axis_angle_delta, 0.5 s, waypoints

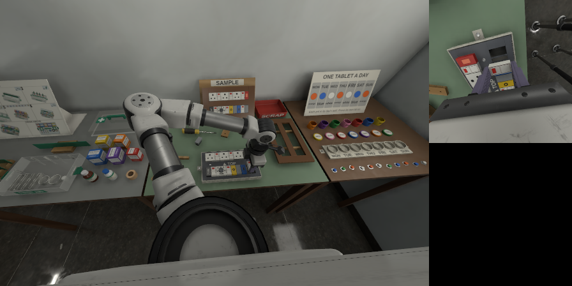R 544 -189 78, 0 1 -100, -100 0 0, 44. Base. Head -4 53. Camera 244 -6 645, 61 -5 -79, -8 -100 0

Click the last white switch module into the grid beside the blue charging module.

position: 0.1 0.1 -1.3; gripper: 3.4
base: 0.0 0.0 0.0
head: -0.1 0.0
